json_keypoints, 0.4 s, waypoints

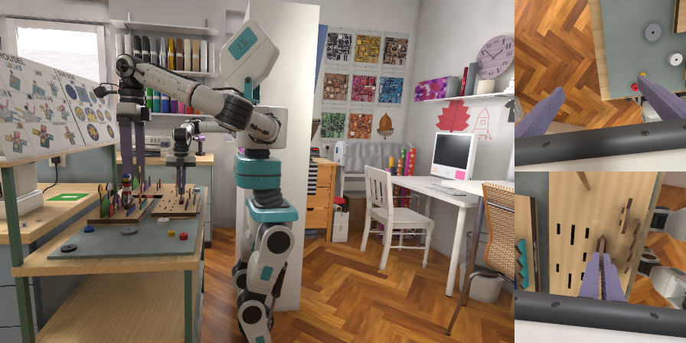R 375 -60 94, 0 0 -100, -100 2 0, 5. L 456 420 289, 0 0 -100, 0 -100 0, 128. Base. Camera 253 1244 416, -17 -97 -17, -99 17 4
{"right": {"points": [374.9, -59.7, 213.6, 387.5, -59.8, 93.6, 362.3, -59.2, 93.6]}, "left": {"points": [455.9, 420.0, 408.7, 455.9, 346.0, 288.8, 455.8, 494.0, 288.7]}, "base": [0.0, 0.0, 0.000]}

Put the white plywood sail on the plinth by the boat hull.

{"right": {"points": [374.7, -59.3, 220.4, 393.3, -60.3, 100.4, 356.1, -59.3, 100.4]}, "left": {"points": [456.2, 419.8, 408.8, 456.2, 345.8, 288.8, 456.1, 493.8, 288.8]}}
